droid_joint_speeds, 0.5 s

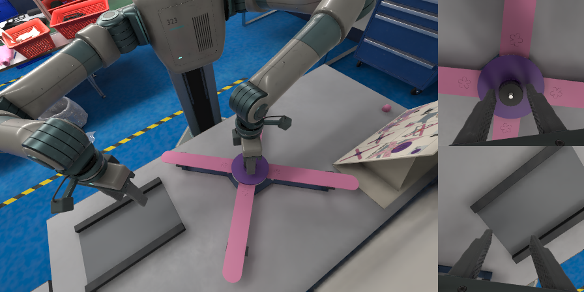R joints 87 57 -75 103 -89 102 82, 587 -368 177, 0 0 -100, -58 -81 0, 64. L joints 104 12 -111 93 -77 72 146, 597 -11 107, 0 0 -100, 93 -36 0, 52. Torso joints 659. Base. Camera 887 -167 680, -56 13 -82, 39 91 -12

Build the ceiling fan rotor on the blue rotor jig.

[0.00, 0.00, 0.00, 0.00, 0.00, 0.00, 0.00, 0.50, 0.01, 0.00, -0.02, 0.00, 0.01, -0.01, 0.25, 0.91, 0.000, 0.000, 0.000, 0.000]
